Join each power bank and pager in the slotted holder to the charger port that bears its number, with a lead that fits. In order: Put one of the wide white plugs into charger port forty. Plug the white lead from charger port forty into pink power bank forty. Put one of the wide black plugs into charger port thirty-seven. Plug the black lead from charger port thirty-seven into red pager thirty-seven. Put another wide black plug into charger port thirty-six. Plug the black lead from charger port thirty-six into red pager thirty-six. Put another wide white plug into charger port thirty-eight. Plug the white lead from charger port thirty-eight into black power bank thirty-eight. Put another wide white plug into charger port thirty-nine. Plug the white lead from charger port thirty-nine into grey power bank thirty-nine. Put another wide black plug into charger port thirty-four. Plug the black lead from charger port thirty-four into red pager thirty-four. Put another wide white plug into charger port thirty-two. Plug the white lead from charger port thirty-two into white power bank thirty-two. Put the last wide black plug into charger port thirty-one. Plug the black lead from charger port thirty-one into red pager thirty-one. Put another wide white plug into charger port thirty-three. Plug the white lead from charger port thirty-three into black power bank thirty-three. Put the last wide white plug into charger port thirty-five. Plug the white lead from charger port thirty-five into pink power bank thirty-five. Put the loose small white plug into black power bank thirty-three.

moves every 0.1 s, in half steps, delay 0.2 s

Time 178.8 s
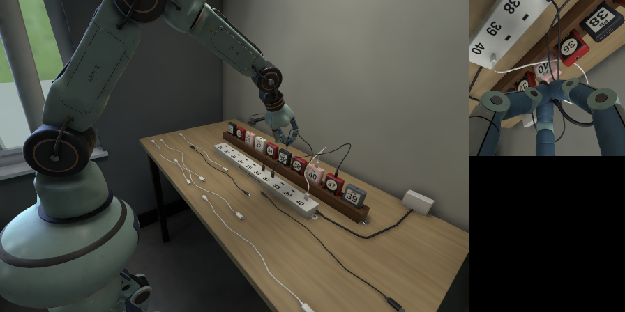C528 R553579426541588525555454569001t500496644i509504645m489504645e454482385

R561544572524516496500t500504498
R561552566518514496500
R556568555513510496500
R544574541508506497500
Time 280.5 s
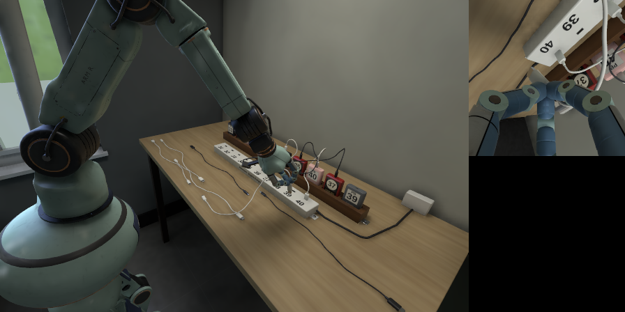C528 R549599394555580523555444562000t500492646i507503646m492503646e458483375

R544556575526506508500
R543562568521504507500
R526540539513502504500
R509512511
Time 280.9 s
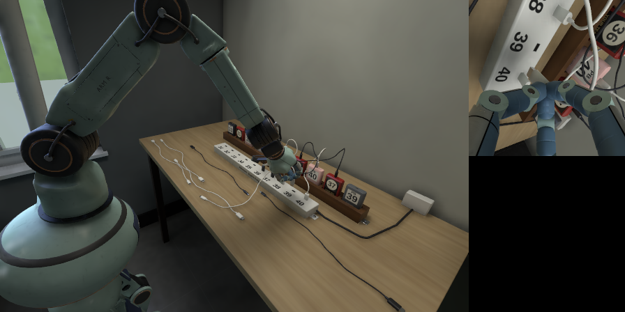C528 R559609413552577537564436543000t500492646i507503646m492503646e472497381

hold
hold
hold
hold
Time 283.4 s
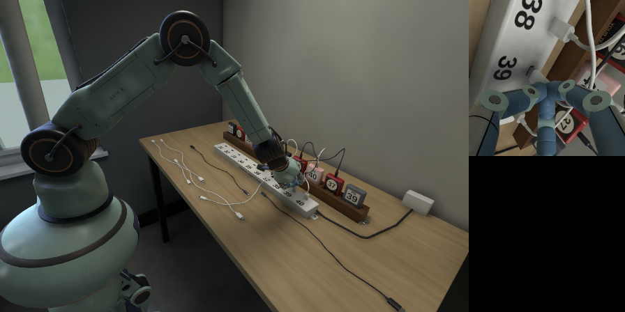C528 R562617415551575541564434541000t500493646i507503647m493504646e476502381

R497518497
R499524496m507495496
R500524497
R500524497
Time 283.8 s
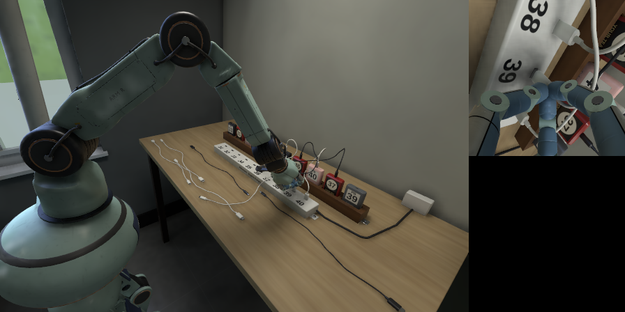C528 R561619414552575541563434541002t500494646i509506648m492506647e477503381

R499526499
R499522499
R499522501i489492494
R499520504
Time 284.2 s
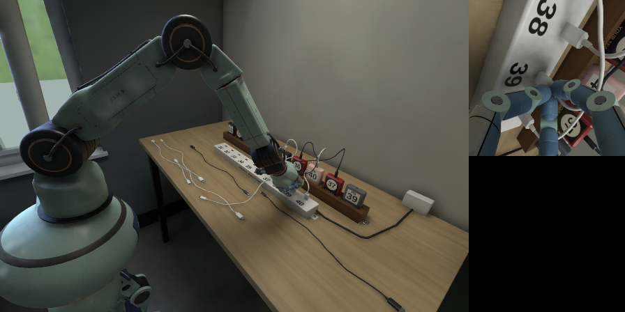C528 R561620414552574542563433540003t500496645i510508649m493508647e478504381

R500520506
R503520506
R504516504
R503512503
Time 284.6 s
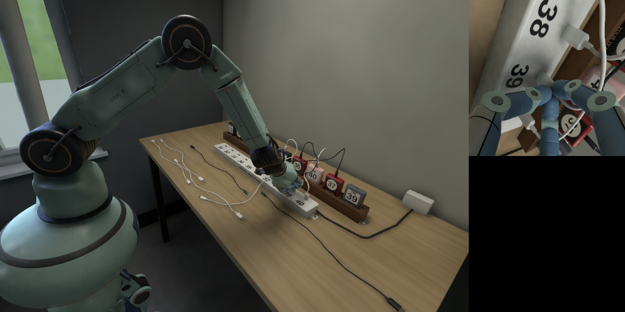C528 R561620414553574542563433540003t500496644i510508648m492508647e478504381

R503504503
R503498503
R504494504
R503492503
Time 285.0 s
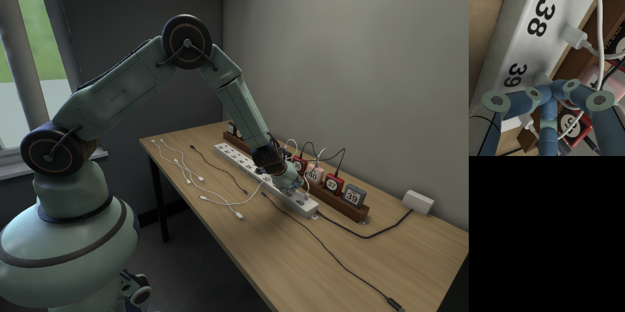C528 R561620414552575541563434541001t500496645i509506648m492506647e477503381

hold
hold
R501502499t500504498i490495494m508495495
Rt500505497i489494493m509494494
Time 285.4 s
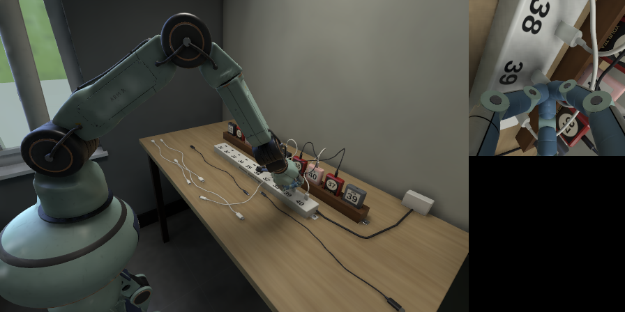C528 R562619414551575541564435541000t500494645i507504647m493504646e477503381

Rt500504498i490495494m508495495
R500502500t500503498i492496495m507496496
Rt500503499
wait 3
Rt500502499i493496496m505496497
Rt500497500i498499498m501499499
Rt500492501i504502499m495502500
Rt500491501i505503499m494503500
Rt500494501i505503500
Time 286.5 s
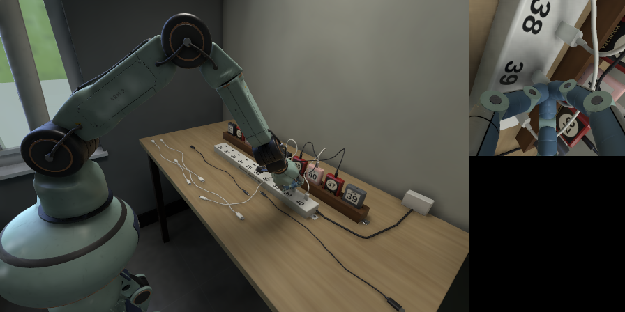C528 R562619414551575541564435541000t500493645i508504647m493504646e477503381

hold
hold
hold
R499500499
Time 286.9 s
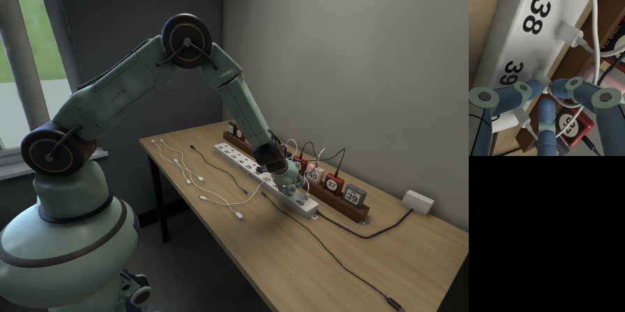C528 R562619414551575541564435541013t500485646i513507646m488507646e477503381

R497496497
R493490493
R487482490
R480472486
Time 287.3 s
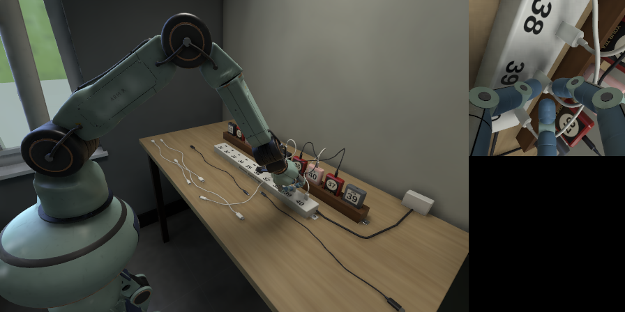C528 R561619414551575541564435541014t500485647i513507646m487507646e477503381

R473462479
R469454475496508501500
R466450475489520500500
R459456479483528503500
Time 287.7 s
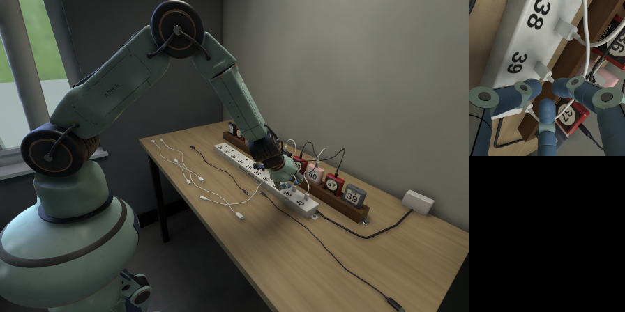C528 R557612410552576540564435540014t500485647i513507646m487507646e470494379

R450468488480530509500
R455482492482526510500
R467494496489516509500
R479500499494510506500
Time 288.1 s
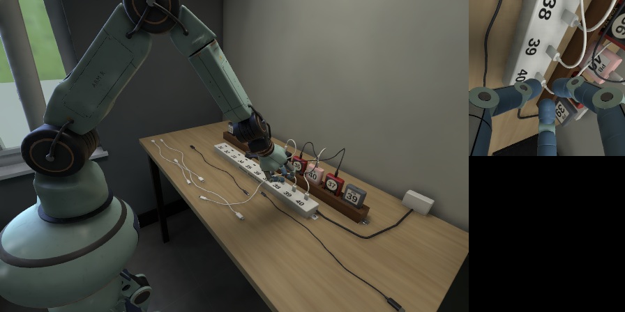C528 R547603406555581520573441534014t500485647i513507646m487507646e458485382

hold
R489502500496506504500
R476500499492512509500
R463500500490516516500
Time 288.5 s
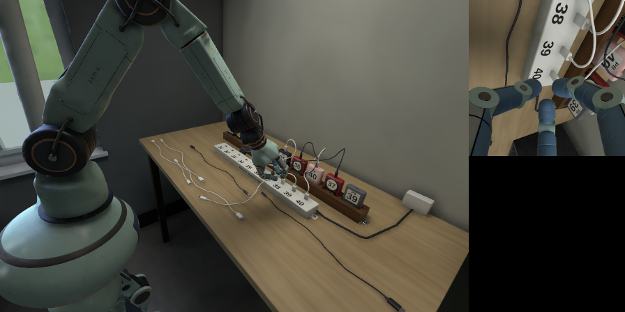C528 R544603405554583514577445532014t500485647i513507646m487507646e456484383

R451502502490520521500
R445504502492524526500
R448506502492524528500
R449506503495522531500
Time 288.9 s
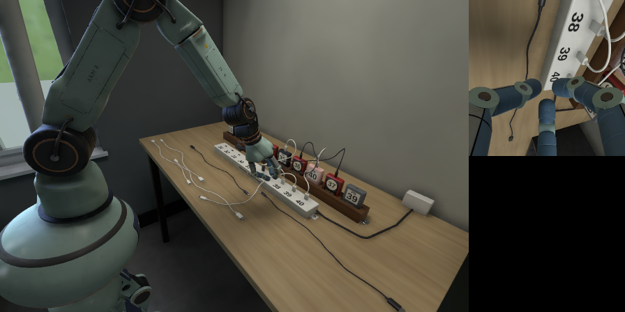C528 R536603405546589502586455526014t500485647i513507646m487507646e453482385

R451506502497522531500
R456506502499522530500
R458506500502522530500
R460506500506520531500
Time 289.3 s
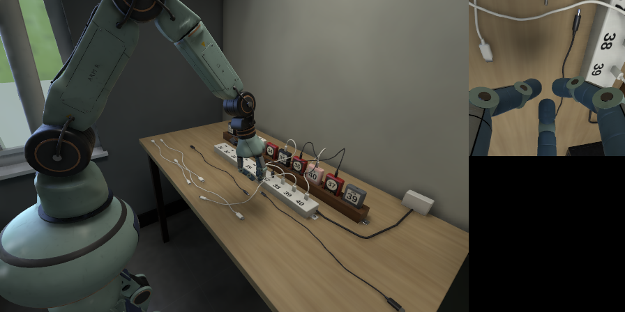C528 R524604405525597493596476511014t500485647i513507646m487507646e452482387

R462506499507520532500
R465506499507518532500
R466506497509518531500
R467508499510518530500
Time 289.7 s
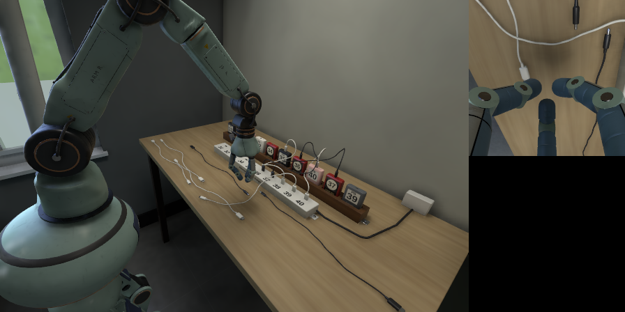C528 R515606405502600494600498495014t500485647i513507646m487507646e454483387

R466508497512518531500
R467512499513518532500
R467514499513518532500
R467516499513516532500
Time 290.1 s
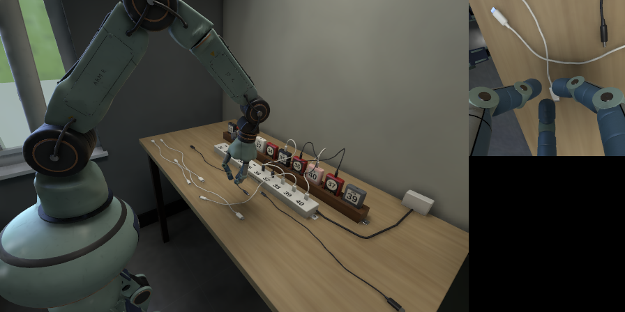C528 R505607405476597504595525482014t500485647i513507646m487507646e461487385

R466520497513516530500
R463528497512516531500
R460536497512514534500
R460546497512514534500
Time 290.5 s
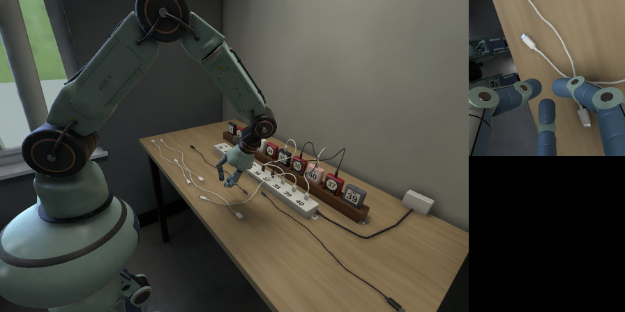C528 R498611405456588517584547474014t500485647i513507646m487507646e468493382

R458556497509512534500
R465546499506508525500
R482522499
R494504500500502503500
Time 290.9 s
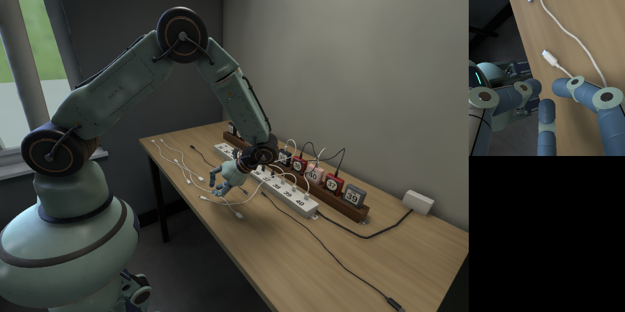C528 R489619405439575527569567471014t500485647i513507646m487507646e477502381

hold
hold
R490528518500502500500
R478552534
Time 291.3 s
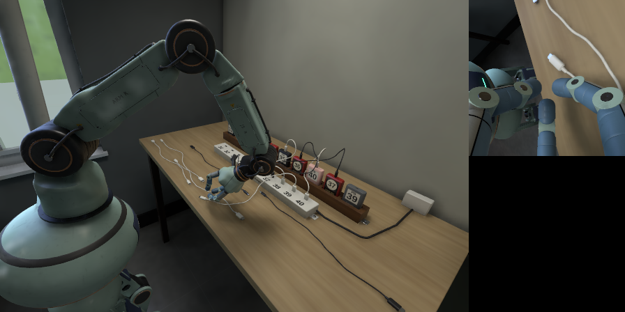C528 R486622405436571529564571470014t500485647i513507646m487507646e479506381

R480548528500502500500
R492528511
R497516500
R499512499
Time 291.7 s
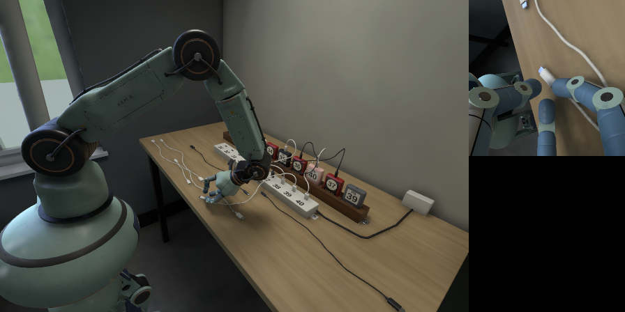C528 R483631410436571530564571469014t500485647i513507646m487507646e482511385

R499508501
R499506501
R496504501
R496502501
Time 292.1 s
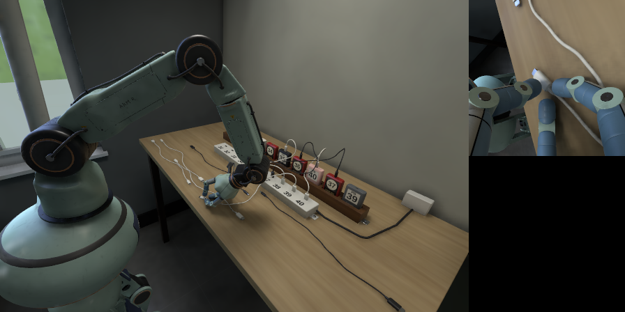C528 R483633410436571530564571469014t500485647i513507646m487507646e482512385

R494500503
R494502503m499501501
R496504501
R497506500
